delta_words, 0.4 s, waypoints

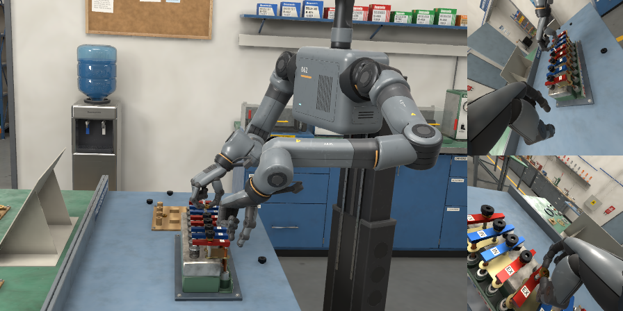R -60 545 1597, -2 100 -2, -93 -2 -38, 8, tips 17 27 108, 25 57 109, 6 44 65, -13 42 58. L 30 503 1263, -13 98 -11, 66 0 -75, 13, tips 16 -26 123, 25 -67 125, 6 -43 74, -13 -40 67. Base. Camera 719, 1 23 97, 100 -5 0

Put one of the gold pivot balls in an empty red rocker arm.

R left 1 down 11 near 1 tipnear 2 tipleft 1 close 3t500501499i500495498m500500500r500500500 L right 0 open 1t500500500i500500500m500500500r500500500
